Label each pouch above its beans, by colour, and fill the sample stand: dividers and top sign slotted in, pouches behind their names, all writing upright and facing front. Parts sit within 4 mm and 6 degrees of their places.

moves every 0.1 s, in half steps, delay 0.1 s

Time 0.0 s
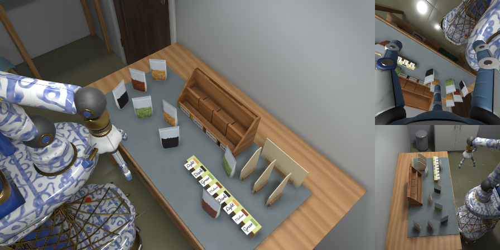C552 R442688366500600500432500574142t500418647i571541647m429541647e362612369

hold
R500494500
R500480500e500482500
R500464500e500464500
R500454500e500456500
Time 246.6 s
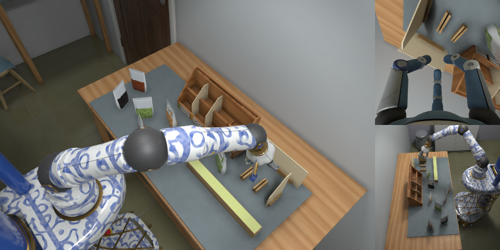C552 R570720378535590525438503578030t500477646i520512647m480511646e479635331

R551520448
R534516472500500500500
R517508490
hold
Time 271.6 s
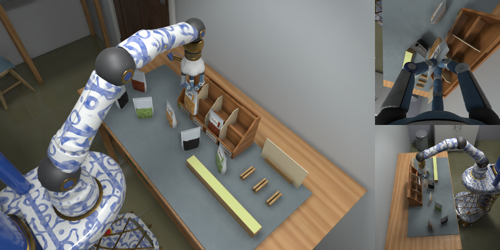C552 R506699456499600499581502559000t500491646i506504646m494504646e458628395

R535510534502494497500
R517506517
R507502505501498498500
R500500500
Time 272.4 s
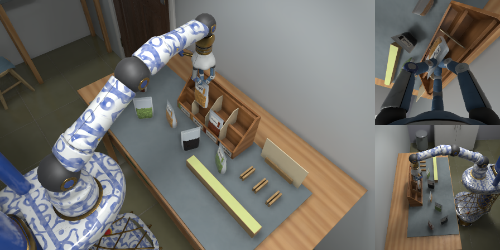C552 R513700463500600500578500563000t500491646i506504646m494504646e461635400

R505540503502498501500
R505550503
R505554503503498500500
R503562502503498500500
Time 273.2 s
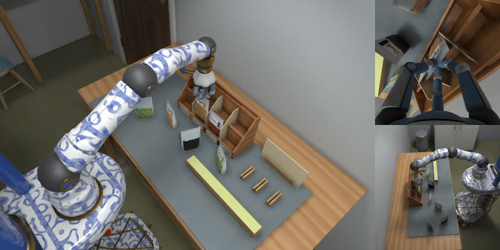C552 R514726464499600502577499564000t500491646i506504646m494504646e465643401

R500538500
R500526500
R501520498
R500510500
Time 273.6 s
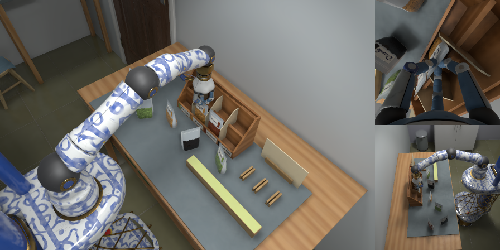C552 R514732464499600502577499564000t500491646i506504646m494504646e466645402

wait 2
R500500500t500508496i491494494m509494494
Rt500503499i497498498m503498498
R500498500t500499500i501500500m499500500
Rt500499500i501501500m499501500
Rt500498500i502501500m499501500
Rt500498500i502501500m498501500
Rt500494500i505502500m494503500
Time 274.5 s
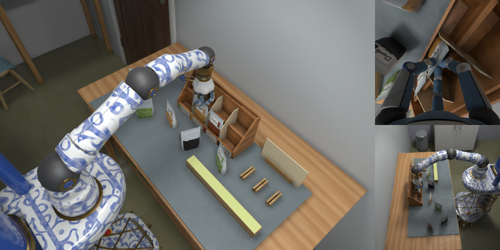C552 R514733464500600502577499564004t500489647i508506646m492506646e466645402

R500496500t500489499i510505500m489505500
R501478498t500490500i511505501m489506501
R498460499500502500500m492504500
R496462499500510500500
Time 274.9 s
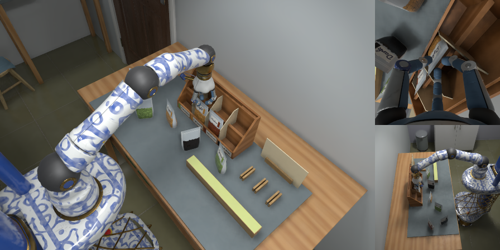C552 R514728464500600502577499564027t500478647i518511646m482511647e466643401

R490472500500522500500m498501500
R474482502499538502500
R458488505499552502500
R444494507500558500500
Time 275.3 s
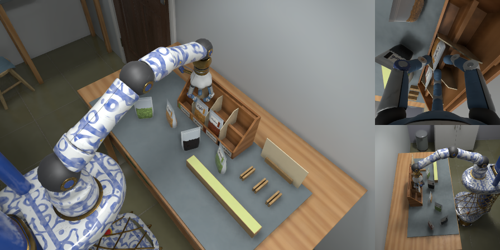C552 R510724464499600502589500546030t500477647i519511647m480512647e463640401

R435496509500560500500
R431500508499560502500
R431502508499560502500
R431504508500560500500
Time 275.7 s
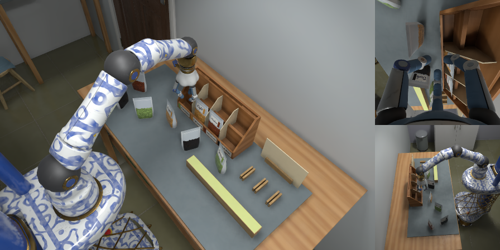C552 R494724466500600501600500497030t500477647i520511647m480512647e452630403

R430504510502562501500
R430502510500562503500
R430500510500560503500
R430500510499560502500
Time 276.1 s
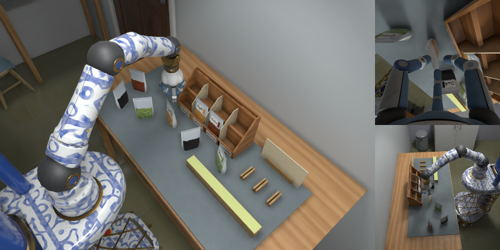C552 R479725468500600502588501452030t500477647i520511647m480512647e442624405

R428500508499560502500
R428500508499560502500
R429502507499560502500
R432504506499560502500
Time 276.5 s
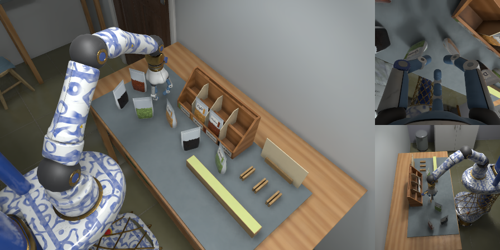C552 R465725470499600501562502422030t500477647i520511647m480512647e433622407

R433506505500560500500
R442510503500554500500
R450510502499546502500
R466508500499532502500
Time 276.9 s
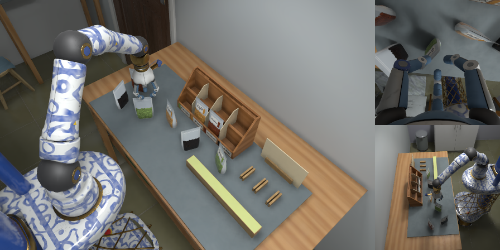C552 R450727471499600501520501402030t500477647i520511647m480512647e422620408

R480504501500518500500
R490502500500508500500
hold
hold
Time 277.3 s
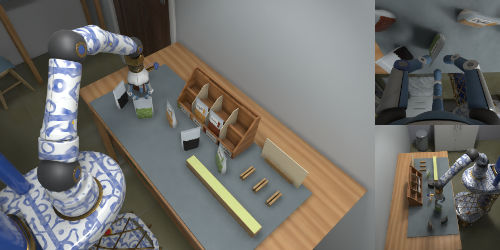C552 R447728471499600501512501401030t500477647i520511647m480512647e419620409

hold
hold
R500518500t500506500i495497500m504497500
R499534502
R500538503m504497500
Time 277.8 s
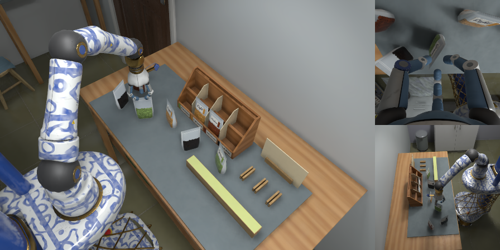C552 R447732471499600501512501401023t500481647i517510647m482510647e420621410

R500530503t500506500i495497500m505497500
R500518500t500505500i495497500m505498500
Rt500505500i495497500m505498500
Rt500506500i495497500m505497500
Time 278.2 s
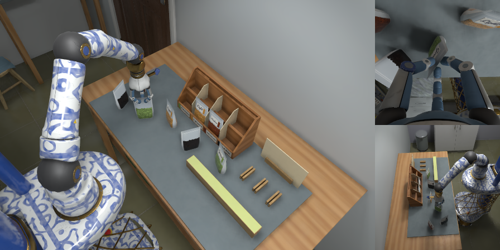C552 R447736471499600501512501401011t500487647i511507647m487508647e420624412

Rt500505500i495497500m505497500
Rt500506500i495497500m505497500
Rt500500499i499499499m505497499
Rm506496499
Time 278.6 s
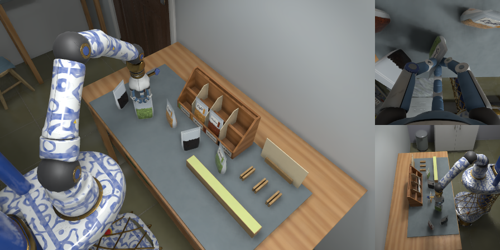C552 R447736471499600501512501401004t500490648i508505648m491506648e420623412

Rt500506497i494496496m505496497
Rt500511495i489493494m507495495
Rt500515493i484490491m511492492
Rm512492491
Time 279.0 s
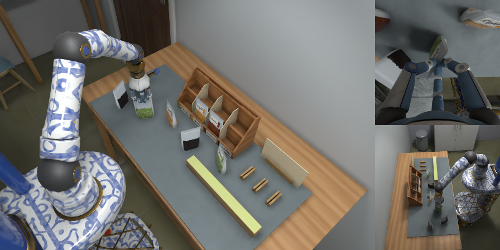C552 R447736471499600501512501401001t500491647i507505647m494505647e420623412

Ri487490491
Rm512491492
hold
R500496500i486491491m513492491
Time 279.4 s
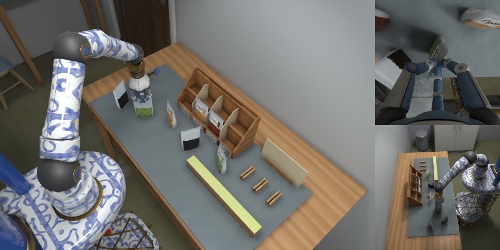C552 R447736471499600501512501401000t500492647i506505646m494505646e420623412

R500482500500496500500
R500468500500490500500e508486486
R501464496500476500500
R506464492500460500500
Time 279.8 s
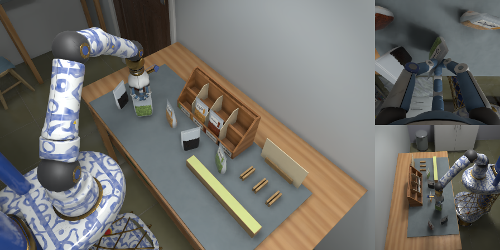C552 R447731471499600501518501402000t500492647i506505646m494505646e421622410

R505462489499448502500
R508458486497442500500
R510458485500442500500
R508458486500442500500
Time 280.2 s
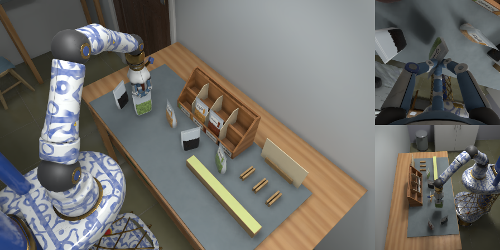C552 R448723469499600500555501416000t500492647i506505646m494505646e423617405

R508458486500442500500
R510458485500442500500
R510456485500442500500
R509458484500442500500
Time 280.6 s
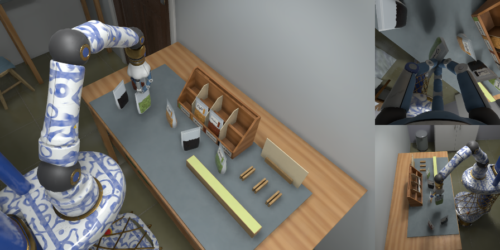C552 R450714465499600501585501448000t500492647i506505646m494505646e426612399

R508458486500442500500
R509458484500444500500
R509458484499442502500
R508460486497442500500
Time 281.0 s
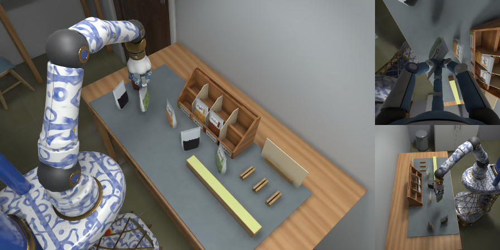C552 R452703462499600501600501495000t500492647i506505646m494505646e428608391

R509462487498448499500
R506468487500456500500
R504478491500468500500
R503486495500480500500
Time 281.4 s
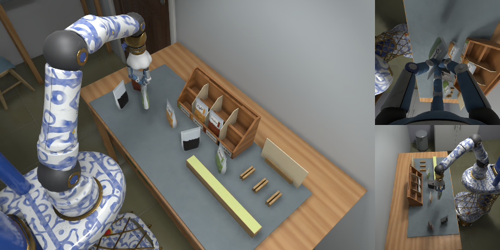C552 R454696459499600500596501528000t500492647i506505646m494505646e428606387

hold
R500498500500498500500
hold
hold
B502499500
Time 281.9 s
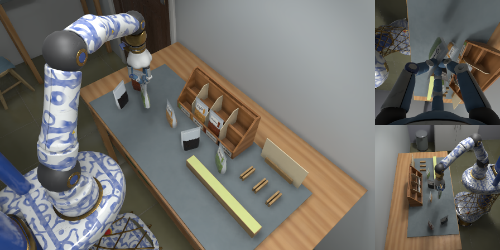C552 R454695459499600500595501532000t500492647i506505646m494505646e428606387

B509497500
B518494500
B527490500
B533488500
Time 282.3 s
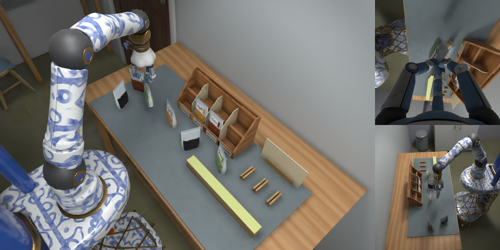C552 R461696462499600500595500532000t500492647i506505646m494505646e435606390

B537487500
B537487500
B535487500
B531489499
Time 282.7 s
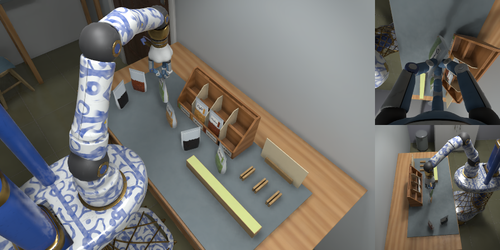C552 R476696468499600500595501532000t500492647i506505646m494505646e451606396

B525491499
B516494500
B506498500
hold
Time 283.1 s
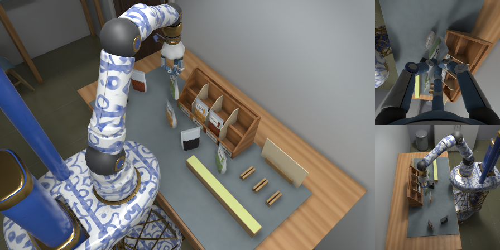C552 R484696471499600500595501532000t500492647i506505646m494505646e458606399

hold
hold
hold
hold
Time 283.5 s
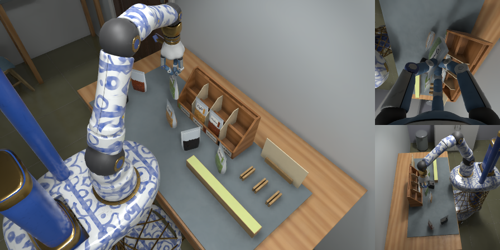C552 R484696471499600500595501532000t500492647i506505646m494505646e458606399

R515504510500488500500
R533512523500474500500
R550518533500464500500
R555518536500460500500
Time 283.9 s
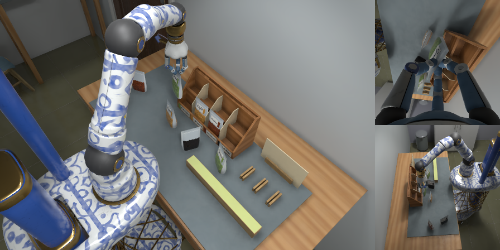C552 R488697475499600500590501544000t500492647i506505646m494505646e461608402

R547514530500466500500
R531510522500476500500
R515504510503488500500
R505500503
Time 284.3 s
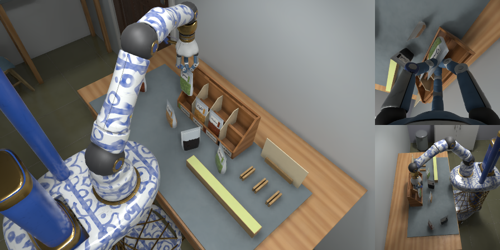C552 R497700481499600499578501562000t500492647i506505646m494505646e468615408

R500500500
hold
hold
hold
R502518501
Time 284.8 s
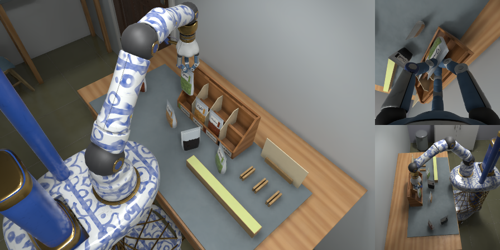C552 R497700481499600500578501563000t500492647i506505646m494505646e468615408

R505540503501500498500
R505550503
R503554502504500498500
R503562502
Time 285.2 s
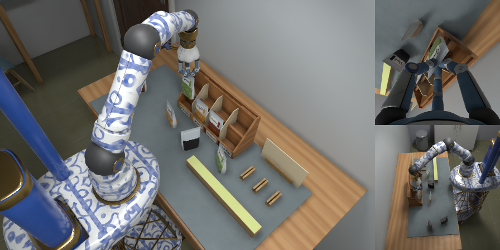C552 R498711482500600502578499563000t500492647i506505646m494505646e470617411

R502570501
R500572503
R500570500
R500554500
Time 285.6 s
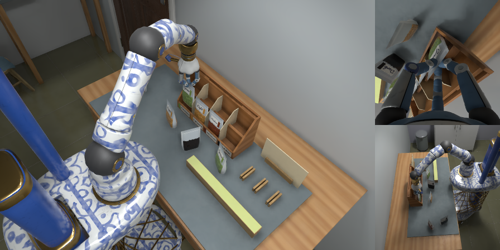C552 R499726482500600502578499563000t500492647i506505646m494505646e472623415

R500538500
R501526498
R500518497
R500510500
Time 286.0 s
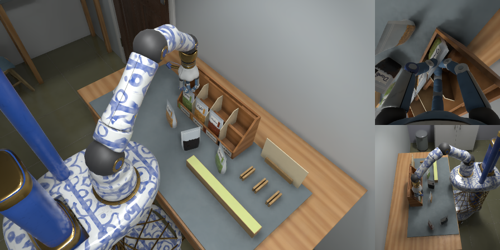C552 R499733482500600502578499563000t500492647i506505646m494505646e473625417

R500502500
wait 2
Rt500509496i490493494m510493494
R500498500t500503499i496497498m503498498
Rt500499500i501500500m499500500
Rt500499500i501501500m499501500
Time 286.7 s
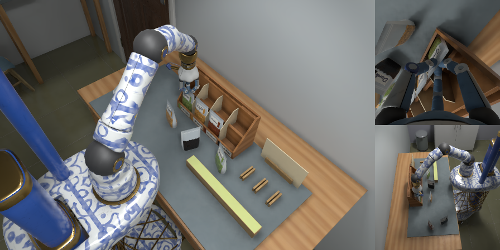C552 R499733482500600502578498563003t500490647i507506647m492506647e473625417

Rt500498499i502501499m499501499
Rt500498499m498501499
Rt500495500i505502500m495502500
R500496500t500489500i510505500m490504500
R500478500t500489500i512505500m489505500
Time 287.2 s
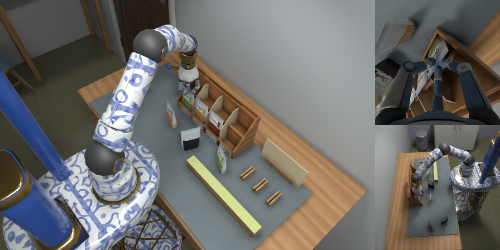C552 R499733482500600502578498563009t500486647i509507646m490507646e473625417

R498462499
R493460493500502500500
R484466484499508502500m498501501
R464482465499514502500
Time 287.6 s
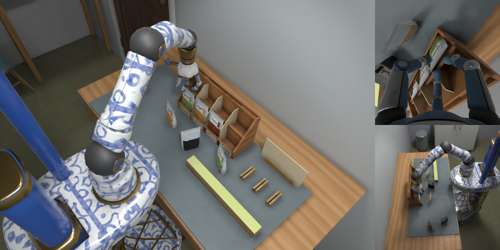C552 R497725480500600502580498561030t500477647i520511646m480512646e471621414

R446496448497518500500
R436504438497520500500
R434510437496520502500
R448516449496518502500
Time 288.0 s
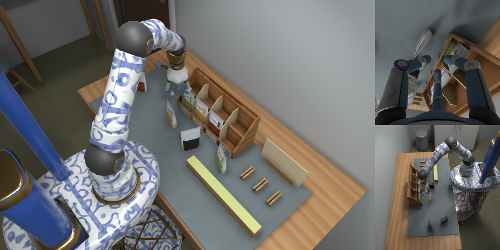C552 R484726468500600501587500549030t500477647i520512646m480512647e463612407

R469516468499512502500
R486510485499506502500
R496504495
hold
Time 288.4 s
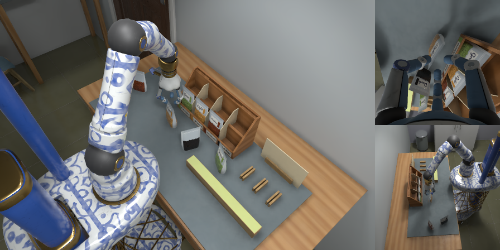C552 R480728463499600500590501543030t500477647i520512646m480512647e461610406

hold
hold
R498516499t500503500i498499501m503498500
R498532499t500505500i497498501m505497500
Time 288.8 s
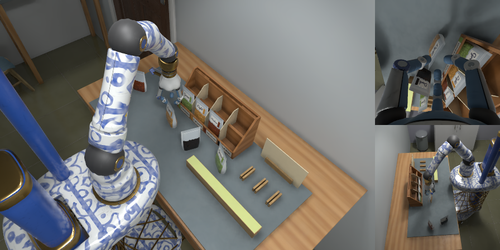C552 R480729463499600500590501543030t500477647i520512646m480512647e461611407

R498534499t500505500i496498500
R498530499t500505500i495497500m505497500
R498518499t500505500i495497500m505497500
Rt500505500i495497500m505497500
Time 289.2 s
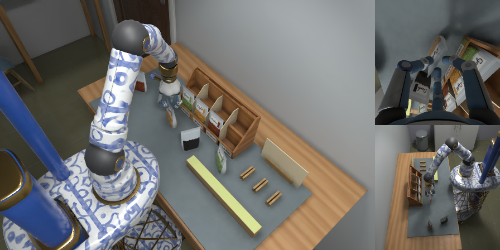C552 R479735463499600500590501543019t500483647i516509647m485509647e462613410

Rt500505500i495497500m505497500
Rt500505500i495497499m505497499
R500498500498500499500t500505500i495497499m505497499
Rt500505500i495497500m505497500
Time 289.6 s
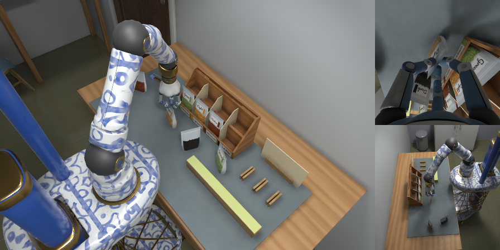C552 R479736463499600500590501543006t500489647i510506647m491505647e462614410

R500500500t500500499m500499500
Rt500499499i495497499
Rt500505498i497497497m505497497
Rt500510496i493495495m510494494
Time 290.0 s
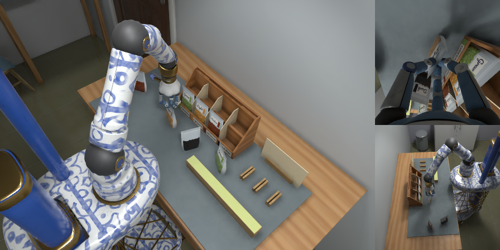C552 R479736463500600499590501543003t500488647i507504647m492505647e462614410

Rt500514494i490493492m515491491
Rt500513494i488492492
hold
Rm513490492
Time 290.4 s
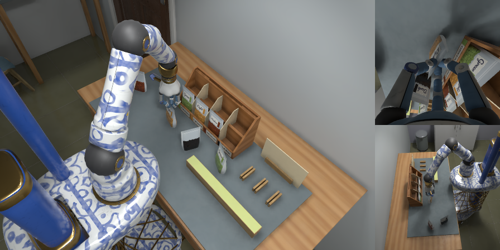C552 R479736463500600499590501543000t500491647i506505646m494505646e462614410

R501496498i488491492
R503474500500498500500
R510450500500496500500
R533424498499492502500
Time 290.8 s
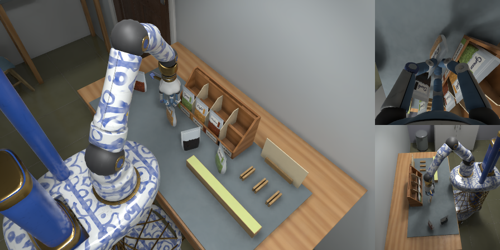C552 R480730463500600499590501545000t500491647i506504646m495504647e461611407

R557406498498488503500
R573396500498486503500
R580394500498484503500
R588398503498484503500
